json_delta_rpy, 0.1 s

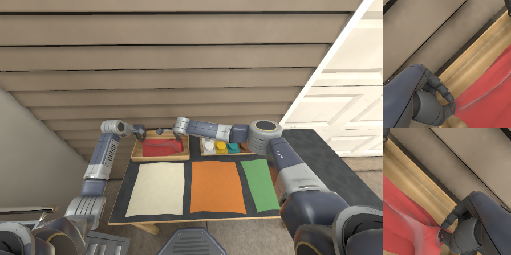R 604 64 79, -1 3 -100, 98 20 0, 0, tips 16 38 123, 17 53 125, 7 45 63, -10 43 56, -22 41 51. L 606 263 80, -1 -4 -100, -98 22 0, 0, tips 16 -38 123, 18 -51 124, 7 -45 63, -10 -43 56, -22 -41 51. Base. Camera 115 -2 672, 70 -3 -72, -4 -100 0

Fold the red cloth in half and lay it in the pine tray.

{"right": {"position": {"x": 2.1, "y": -0.2, "z": -1.4}, "grip": 0.01}, "left": {"position": {"x": 2.4, "y": -0.1, "z": -1.7}}}
